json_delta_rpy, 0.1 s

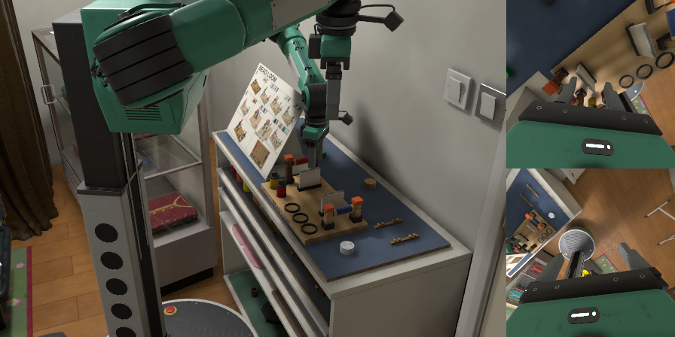R 468 -306 558, 0 0 -100, 0 -100 0, 110. L 429 240 142, 0 0 -100, -30 -95 0, 53. Base. Camera 460 -1191 911, -13 86 -49, 99 14 -2

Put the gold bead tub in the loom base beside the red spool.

{"left": {"position": {"x": 22.4, "y": 9.2, "z": 0.1}, "rotation": {"roll": -0.1, "pitch": 0.2, "yaw": 0.4}}}
